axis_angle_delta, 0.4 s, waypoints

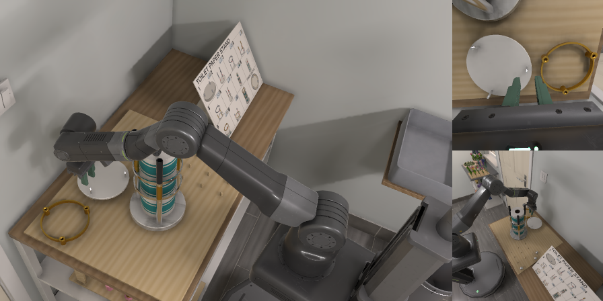R 746 157 877, 0 1 -100, -17 99 0, 25. Base. Camera 39 702 2066, 27 -58 -76, -83 -54 11

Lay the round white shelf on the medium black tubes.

position: 0.2 -0.2 -7.7; rotation: -0.81 0.21 0.54 0.1
base: 0.0 0.0 0.0
